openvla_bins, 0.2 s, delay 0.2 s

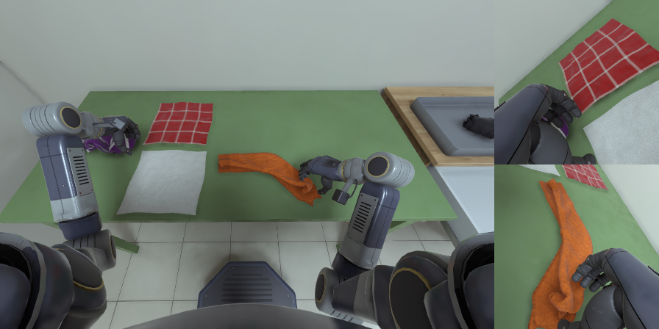R 207 62 611, 0 56 83, -65 -64 42, 53, tips 15 13 124, 21 81 125, 4 81 125, -12 81 122, -28 83 109. L -374 -68 623, 0 56 83, 0 83 -56, 52, tips 15 -14 124, 21 -80 125, 4 -80 125, -13 -81 122, -27 -83 109. Base. Head 0 56. Camera 1411, 0 -56 -83

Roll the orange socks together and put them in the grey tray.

129 134 136 131 128 131 162 128 128 128 128 128 128 128 128 128 128 128 128 128 128 128 128 128 128 128 128 128 139 128 128 128 128 128 128 128 128 128 128 128 128 128 128 128 128 128 128 128 128
